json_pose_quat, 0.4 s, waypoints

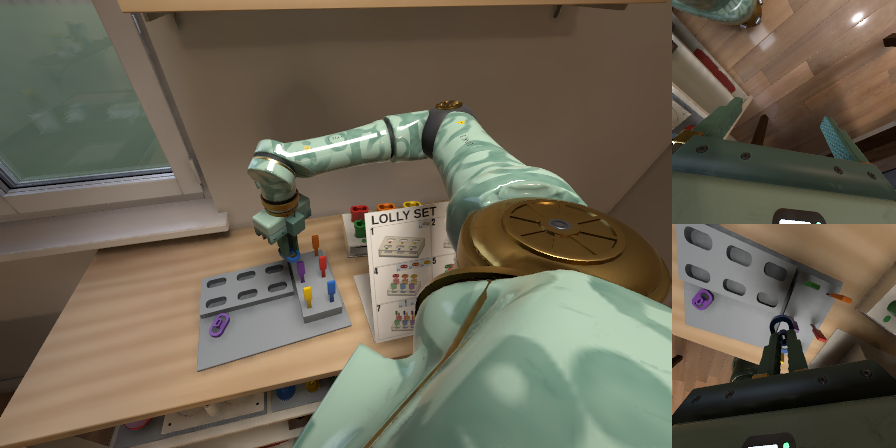R 423 -333 970, 1 0 -100, -6 -100 0, 11. L 323 430 798, 0 0 -100, 0 100 0, 110. Base. Head -54 43. Camera 102 -67 1416, 43 -60 -68, -81 -58 0
{"right": {"position": [0.423, -0.333, 0.970], "rotation": [0.002, 1.000, -0.028, 0.006], "gripper": 0.011}, "left": {"position": [0.323, 0.430, 0.798], "rotation": [0.000, 0.000, -1.000, 0.000], "gripper": 0.110}, "base": [0.000, 0.000, 0.000], "head": [-0.946, 0.746]}

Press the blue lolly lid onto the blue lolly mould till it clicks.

{"right": {"position": [0.388, -0.481, 0.983], "rotation": [0.002, 0.977, 0.215, 0.000], "gripper": 0.000}, "left": {"position": [0.323, 0.430, 0.799]}, "head": [-0.945, 0.746]}
